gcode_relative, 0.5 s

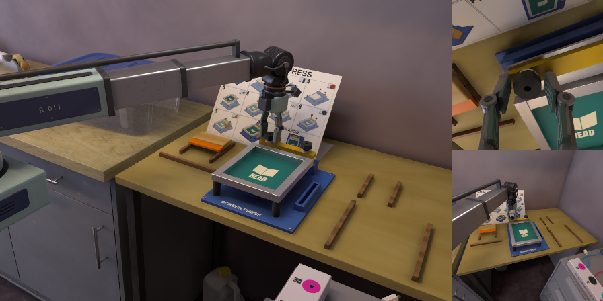R 716 -425 93, 0 0 -100, -32 -95 0, 43. Base. Camera -402 -900 644, 78 44 -45, 50 -86 4

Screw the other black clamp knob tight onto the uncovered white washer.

G91 G1 X0.6 Y0.1 Z0.0 A-0.1 B-0.5 C39.6 S43.0
